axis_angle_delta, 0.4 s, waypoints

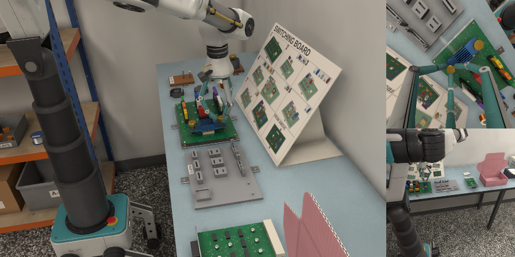R 535 -146 48, 1 1 -100, -30 95 0, 20, tips 0 -16 199, 15 8 199, -14 8 199. Base. Camera 388 -1090 616, 5 84 -53, 99 -12 -9

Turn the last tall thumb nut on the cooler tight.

position: 0.0 0.0 0.0; rotation: 0.01 0.01 -1.00 40.6; gripper: 0.5; thumb: 0.0 0.6 -0.2; index: -1.0 -0.4 -0.3; middle: 0.9 -0.5 -0.3
base: 0.0 0.0 0.0
